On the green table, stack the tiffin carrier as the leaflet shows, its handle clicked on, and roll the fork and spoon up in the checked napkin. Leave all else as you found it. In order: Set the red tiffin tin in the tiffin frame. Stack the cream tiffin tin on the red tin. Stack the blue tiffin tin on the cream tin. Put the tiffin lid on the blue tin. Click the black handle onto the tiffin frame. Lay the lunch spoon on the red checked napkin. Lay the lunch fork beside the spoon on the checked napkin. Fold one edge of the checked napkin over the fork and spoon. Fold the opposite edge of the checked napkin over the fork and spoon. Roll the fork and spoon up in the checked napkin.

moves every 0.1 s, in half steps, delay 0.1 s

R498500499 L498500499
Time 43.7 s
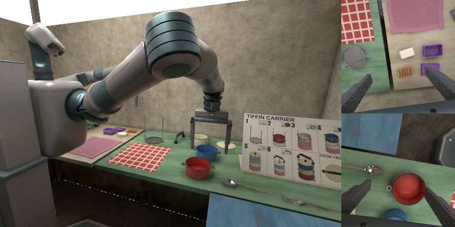C512 R543572407500600500404500529128e502483336 L422548539500600500404500529128e339501540

R498496499 L496496498
R498486499e500486500 L496486498e500486500
R496472498e500470500 L496472498e500472500
R497454497e500454500 L498456499e500456500
R497442497e498446499 L498442499e501444498
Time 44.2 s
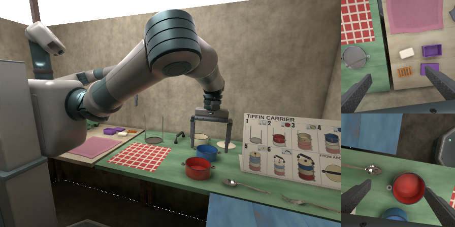C512 R543569407500600500404500529128e502481336 L421546539500600500404500529128e339499540

R498436499e498444499 L499436497e501440498
R498440499e498444499 L499440497e501442498
R498444499e500446500 L496444498e500446500
R498446499e500446500 L496448498e500448500
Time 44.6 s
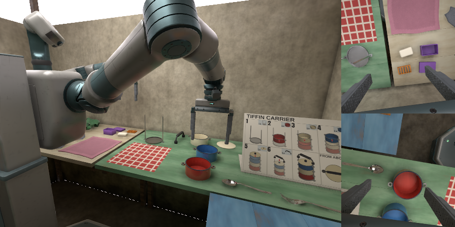C512 R543559407500600500404500529128e501472336 L422536539500600500404500529128e339489540

R498446499e500448500 L496448498e500448500
R496448498e500448500 L498450499e500448500
R496450498e500448500 L498450499e500448500
R496450498e500448500 L498450499e500448500
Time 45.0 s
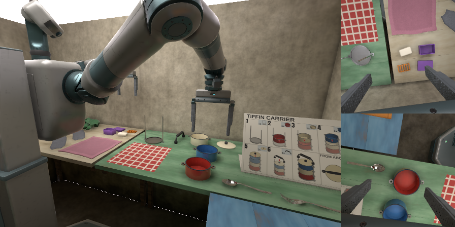C512 R543550407500600500404500529128e501463336 L421527539500600500404500529128e339481540

R498450499e500450500 L496450498e500450500
R498452499e502452501 L496452498e500452500
R498452499e502452501 L496454498e500452500
R498458499e502452501 L498460499e499456502
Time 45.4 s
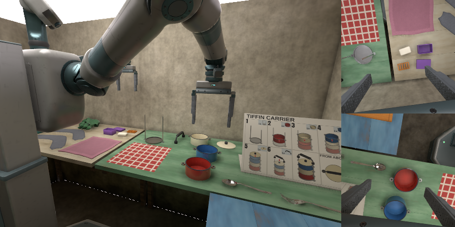C512 R543542407500600500404500529128e501454336 L421519539500600500404500529128e339472540

R496470498e504460502 L498472499e499464502
Le499480502
hold
L497498497
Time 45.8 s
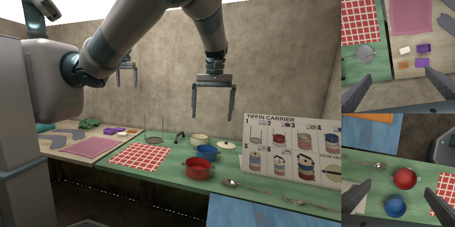C512 R543536407500600500404500529128e502447336 L422513540500600500404500529128e339466540

hold
hold
hold
R497506503500494500460
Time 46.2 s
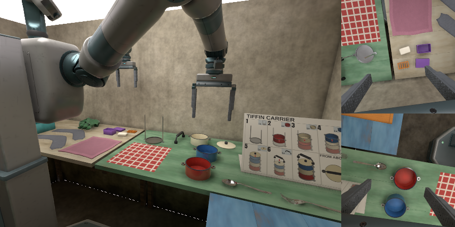C512 R543536407500600500404500529128e502447336 L422513539500600500404500529128e339466540

R492514510500486500460
R487530521500474500460
R480542528500464500460 L496500498
R477552534500456500460
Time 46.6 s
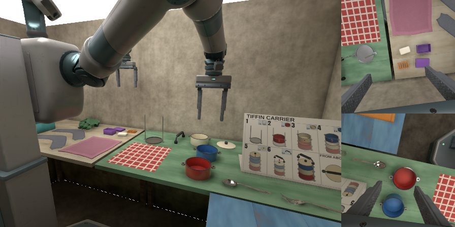C512 R542538409500600500403500522077e503448337 L422513539500600500404500529128e339465540

R477556536501452498483
R477558536503452499500
R474560532502452501500
R474562531500450500500
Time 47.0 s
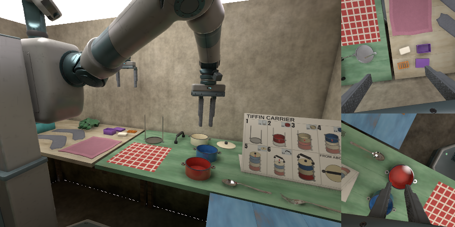C512 R539547415500600500400500496031e508453340 L422513539500600500404500529128e339465540

R475564524500450500500
R475566513501450498500
R476568501500452500500
R477568486500450500500
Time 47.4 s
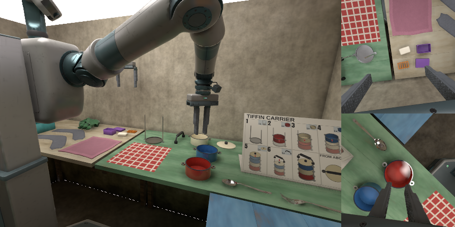C512 R535557419500600500404500471031e513458344 L422513539500600500404500529128e339465540

R478566476500450500500e504512500
R481564466503450499500e498508495
R482560460503452499500e494506489
R483558458500452500500
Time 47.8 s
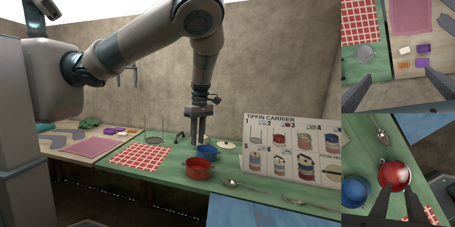C512 R532570416500600500418500442031e514460345 L422513539500600500404500529128e339466540

R483558456500452500500
R486558460500452500500
R487556462500454500500
R490550472500462500500
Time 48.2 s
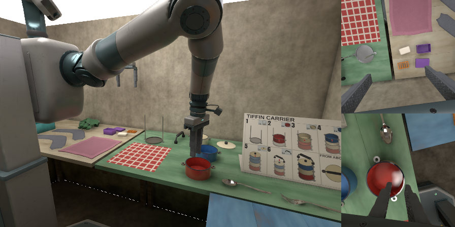C512 R530578410500600500435500424031e514460344 L421513539500600500404500529128e339465540

R492544482500472500500
R496528490
hold
R496504498501498498500
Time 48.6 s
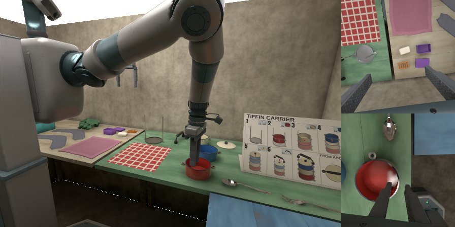C512 R528587406499600500453500412031e515461345 L422513539500600500404500529128e339465540

hold
R498500499
hold
R498506499
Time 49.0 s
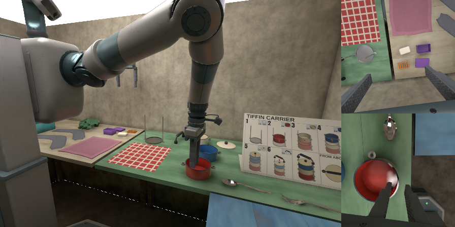C512 R528588406500600500454500411031e516461346 L421513539500600500404500529128e339465540

R496518498
R496536498
R496554498e522534520
R498560499e524538521
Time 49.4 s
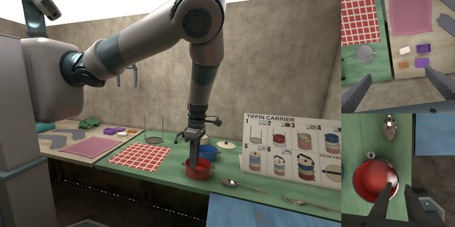C512 R528590406500600500454500411031e517463347 L421513539500600500404500529128e339465540

R498552499
R498534499
hold
hold
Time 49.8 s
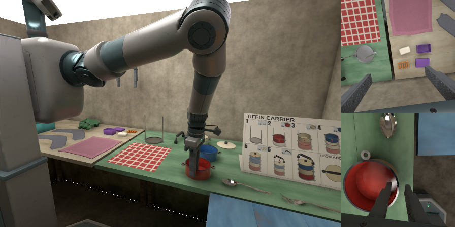C512 R528599406500600500454500411031e520468350 L422513539500600500404500529128e339465540

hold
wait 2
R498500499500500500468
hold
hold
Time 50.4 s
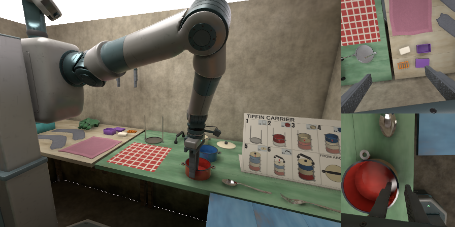C512 R528599406500600500454500411027e520468350 L422513539500600500404500529128e339465540

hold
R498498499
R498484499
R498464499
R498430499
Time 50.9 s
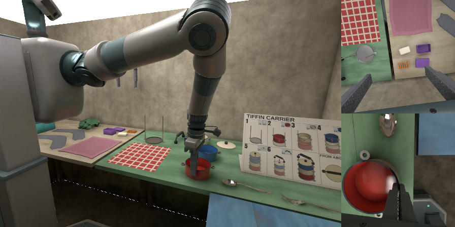C512 R528599406500600500454500411003e520468350 L422513539500600500404500529128e339465540

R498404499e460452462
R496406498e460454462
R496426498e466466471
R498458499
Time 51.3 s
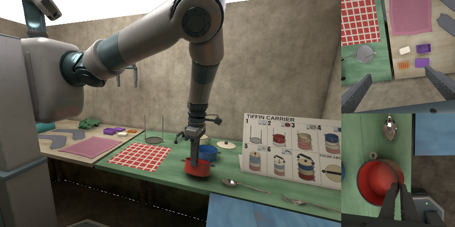C512 R528588406500600500454500411011e515461345 L422513539500600500404500529128e339465540

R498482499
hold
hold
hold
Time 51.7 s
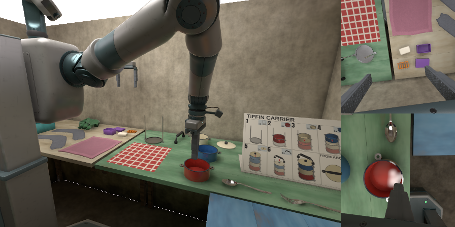C512 R528580406500600500454500411000e512458343 L422513540500600500404500529128e339466540

hold
hold
R502502496500494500532
R504506491500486500500
R509512484500474500500
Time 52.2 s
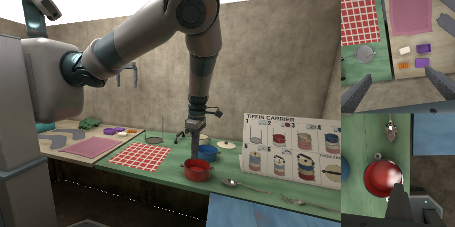C512 R528580406500600500454500411000e512458342 L422513539500600500404500529128e339465540

R514518477500464500500
R514524477501458498500
R513528479501456498500
R506530485500464500500
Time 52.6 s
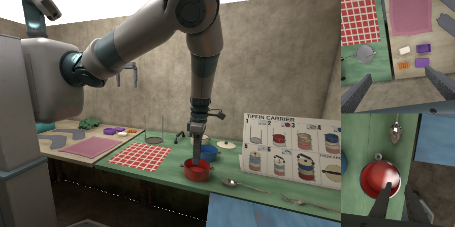C512 R530583403500600500471500404032e512458343 L422513539500600500404500529128e339465540

R504526491500474500500
R499518497
hold
hold
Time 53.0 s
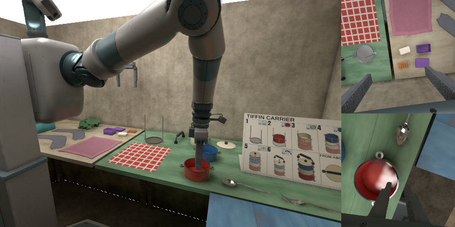C512 R531587401500600500488500401032e514459344 L422513539500600500404500529128e339465540

R498500499
hold
hold
R498512499
R498526499e510520506
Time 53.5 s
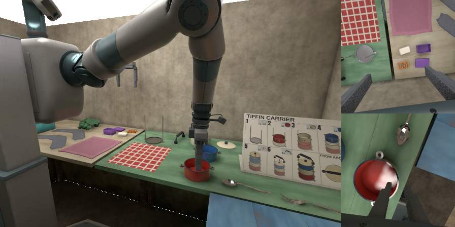C512 R531588401500600500489500401032e514459345 L422513539500600500404500529128e339465540

R498546499e520532515
R498560499e526538521
R499558497e525534523
R496546498
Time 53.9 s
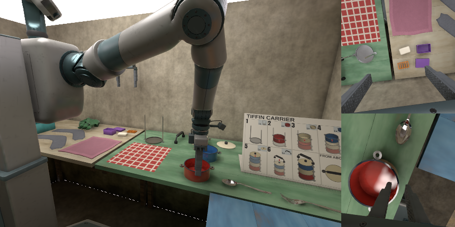C512 R531594401500600500489500401032e517463346 L422513539500600500404500529128e339465540

hold
R498510499
hold
hold
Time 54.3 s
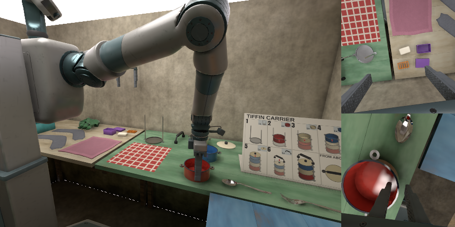C512 R531599401500600500489500401032e519466349 L422513539500600500404500529128e339466540

hold
hold
R496500498
hold
hold
hold
R498500499500498500468
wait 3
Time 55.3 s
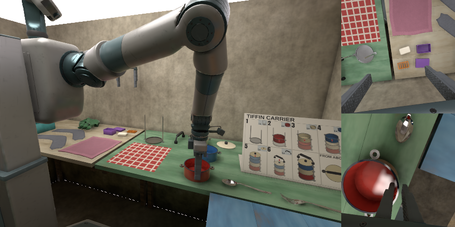C512 R531600401500600500489500401003e519466349 L422513539500600500404500529128e339466540

R498498499
R498484499
R498464499
R498430499
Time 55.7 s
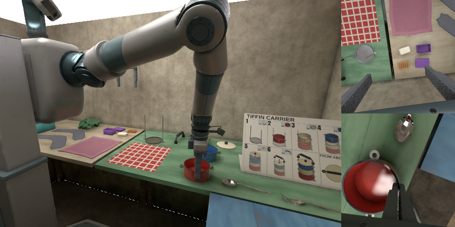C512 R531599401500600500490500401003e519466349 L422513539500600500404500529128e339466540

R497406497e458450461
R496406498
R496426498
R496458498500500500500
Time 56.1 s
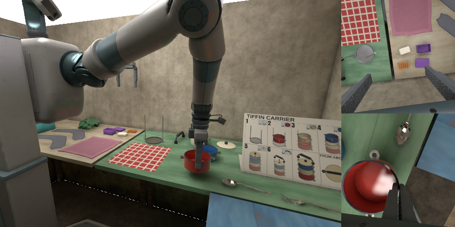C512 R531586401500600500489500401003e513459344 L421513539500600500404500529128e339465540

R498480499
R498494499
hold
hold
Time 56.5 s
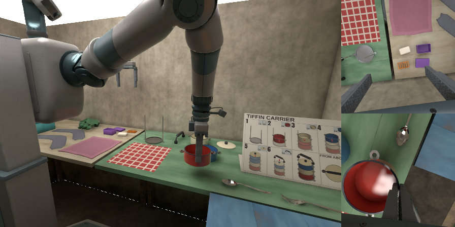C512 R531581401500600500490500401003e511456342 L422513540500600500404500529128e339465540

hold
B500497498
B502490492
B503479484
B505467476
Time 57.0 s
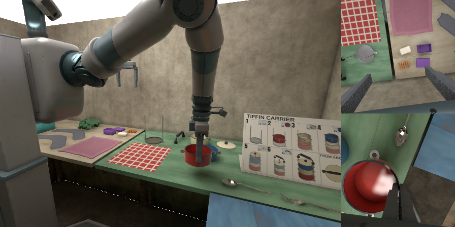C512 R532580399500600500489500401003e512456340 L423513539500600500405500530128e342465540

B505457468
B506449462
B506444458
B507441456
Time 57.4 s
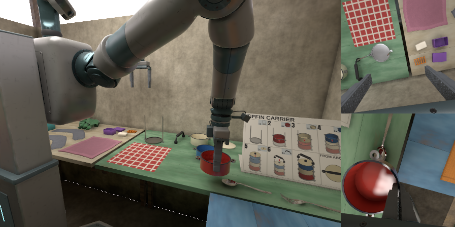C512 R548580382500600500480500402003e522456325 L453513530500600500408500538128e371466539

B507441456
B507443457
B506447460
B505453464
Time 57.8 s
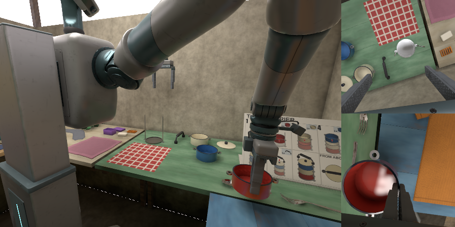C512 R566581357500600500469500405003e535456301 L488513515500600500412500548128e413465532

B505462471
B504472478
B502483487
hold
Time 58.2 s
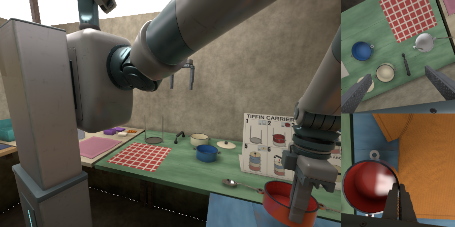C512 R580581332500600500459500409003e542456283 L519513498499600500418499557128e440465525

hold
hold
hold
hold
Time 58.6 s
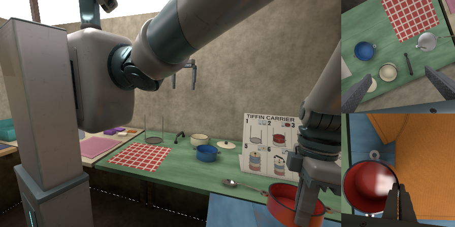C512 R580580331500600500458500409003e542456281 L520513497500600500418500558128e442465524

hold
hold
hold
E504500
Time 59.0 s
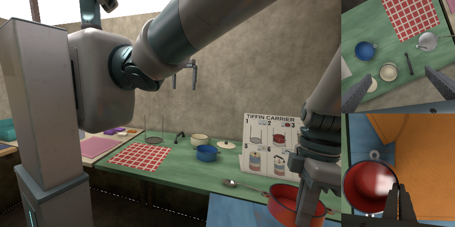C512 R581581331500600500458500409003e543456281 L521513497500600500418500558128e443465524

E523500
E555499
E589499
E614498
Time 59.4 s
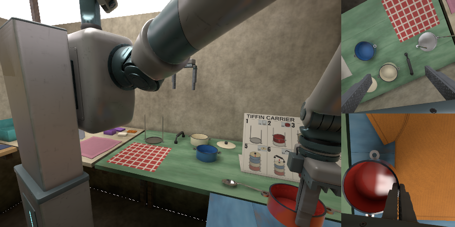C512 R581581331500600500458500409003e543456281 L521513497500600500418500558128e443465524

E622498
E611499
E582499
hold
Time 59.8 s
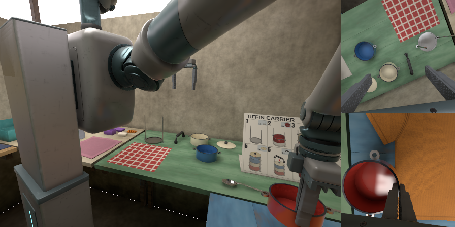C512 R581581331500600500458500409003e543456281 L521513497500600500418500558128e443465524

hold
hold
hold
hold
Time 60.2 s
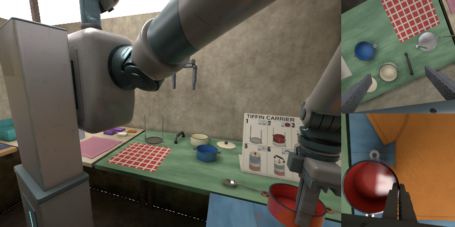C512 R581581331500600500458500409003e543456281 L521513497500600500418500558128e443465524

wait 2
R494496514 L483504506e486488506
R489490534 L465508515e460478517
R481478566 L432514531e431488535
R473468595 L404520545e405504549
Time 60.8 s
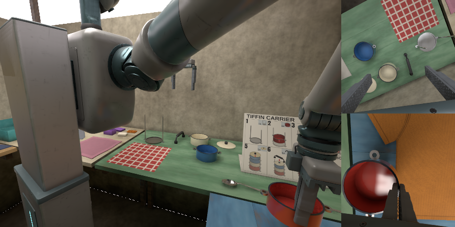C512 R581580332500600500458500409003e543456281 L520513497500600500418500558128e441464525

R470462617500498500500 L384526556e387518556
R465460627 L374528560e374522554
R465460630 L371530560e368524549
R465460630503498500500 L370528559
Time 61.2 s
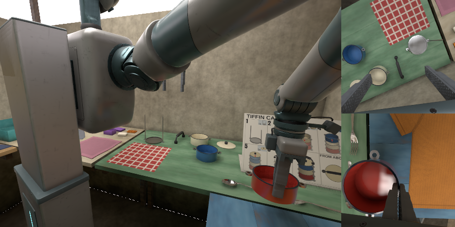C512 R576574350500600499459499409003e550460285 L502517506500600500418500558128e423465533

R465460630 L370528559
R465460630 L371528560
R463460630 L371528560
R463460630500498500500 L371530560
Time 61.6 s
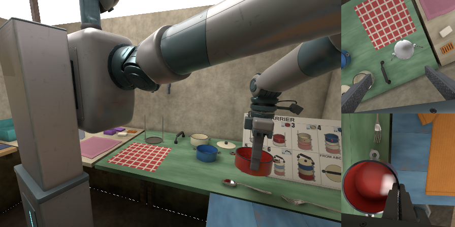C512 R571568372500600500460500409003e562471293 L481521516500600500418500558128e401470540

R460462630 L371530560e361526502
R458462628 L371528560
R455464628 L371528560
R451464627501498499500e570602664 L372528559
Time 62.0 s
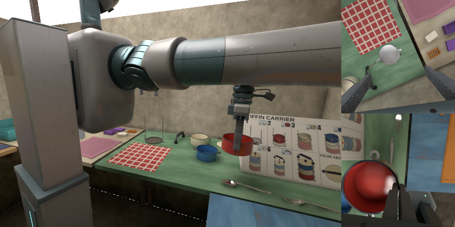C512 R564561394500600499460499408003e578490310 L460526526500600500418500558128e377475541

R447466626 L374528557
R444468626 L380526555500500500500
R439470623e534536685 L401522545
R431472621501498501500e526496677 L428516532
